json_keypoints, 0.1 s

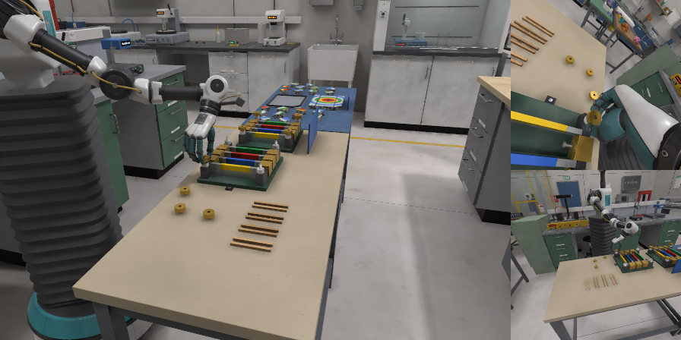R 521 -350 933, 0 0 -100, -67 -74 0, 24, tips 15 26 125, 21 66 126, 4 66 125, -12 61 122, -28 63 109. Base. Camera 448 -1401 1381, 20 88 -43, 97 -23 -1
{"arm": {"points": [521.4, -350.2, 1053.4, 536.3, -334.0, 933.4, 506.3, -366.9, 933.5], "thumb": [15.4, 26.4, 124.5], "index": [21.4, 65.7, 126.2], "middle": [4.1, 65.9, 125.1], "ring": [-12.2, 60.5, 122.0], "little": [-27.8, 62.5, 109.4]}, "base": [0.0, 0.0, 0.000]}

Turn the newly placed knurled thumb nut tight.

{"arm": {"points": [521.2, -350.6, 1053.8, 531.3, -339.4, 933.8, 510.6, -362.2, 933.8], "thumb": [15.4, 28.2, 124.5], "index": [21.3, 64.7, 126.0], "middle": [4.1, 65.9, 125.9], "ring": [-12.2, 60.4, 122.0], "little": [-27.7, 62.5, 109.5]}, "base": [0.0, 0.1, 0.000]}
